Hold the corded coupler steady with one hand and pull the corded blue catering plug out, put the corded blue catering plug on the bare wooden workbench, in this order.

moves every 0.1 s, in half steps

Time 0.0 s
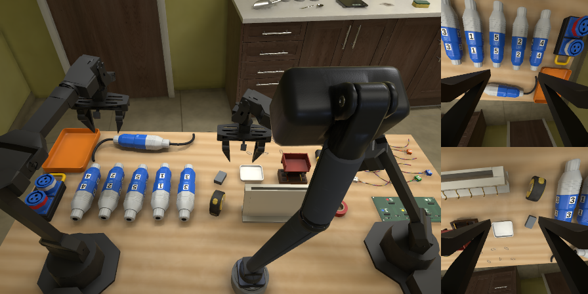C544 R520663405502600499400502494066 L421646416500600498400499495066

R500476500503500505500 L500490500504500500500
L499492507503506501500
L500496516504514503500
L501502538502530508500
L499510564502548512500
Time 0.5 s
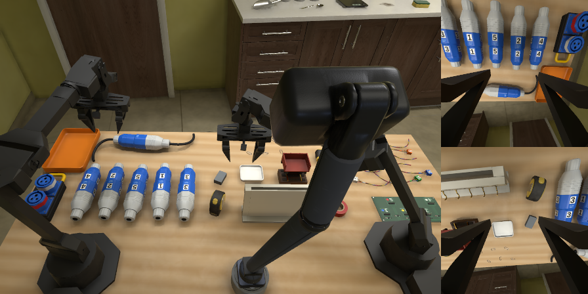C544 R521663405502600499400502494066 L421647417498600498400498501066

L499518585501564518500
L499524598500576521500
L499530603496580523500
L505534605495582523500
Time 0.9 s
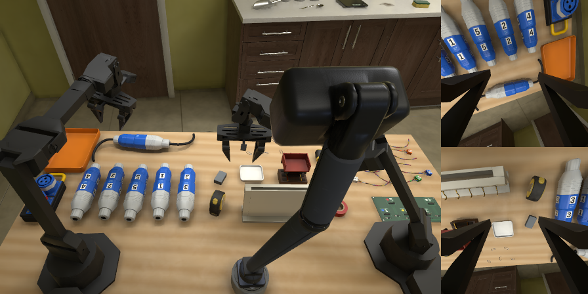C544 R521663405502600499400502494066 L420652430487599498408489539066

L507538604492580523500
L508540603490582524500
L509542600487580523500
L510544597486580524500
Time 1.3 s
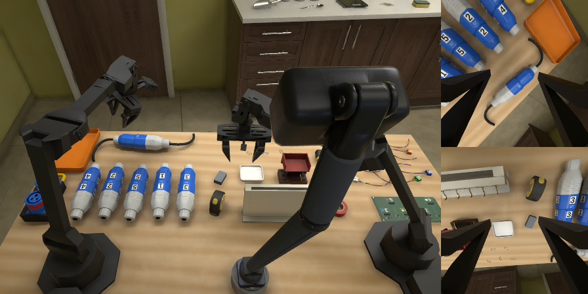C544 R521663405502600499400502494066 L420659444475597498432484572066

L513548595483580523500
L515550594483580523500
L517554589481576524500
L517556584482572521500
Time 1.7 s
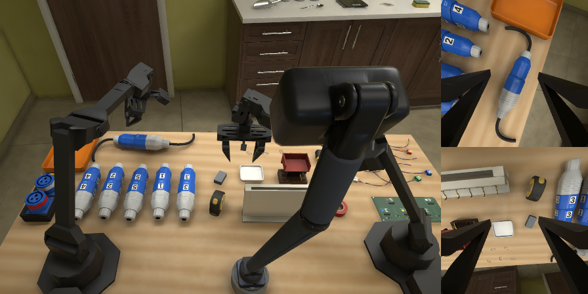C544 R521663405502600499400502494066 L422671459462592500478490597066

L517558568486560519500
L515560553490546515500
L512550534496528509500
L510534522
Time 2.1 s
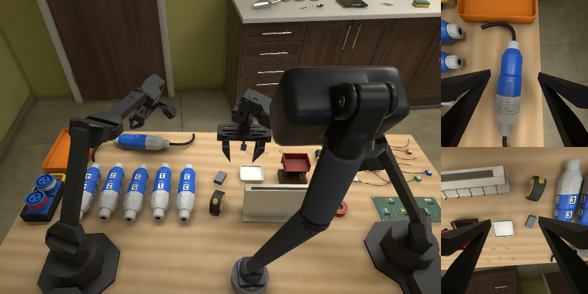C544 R521663405502600499400502494066 L423683468454589503506500600066

L507516512
hold
hold
hold
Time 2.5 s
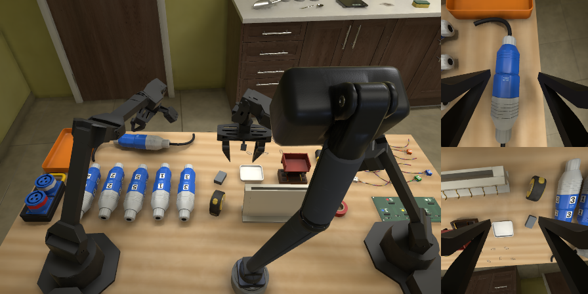C544 R521663405502600499400502494066 L424687469454589504508499600066

hold
L504498495504502498500
L508510489503502496500
L510524481502502492500
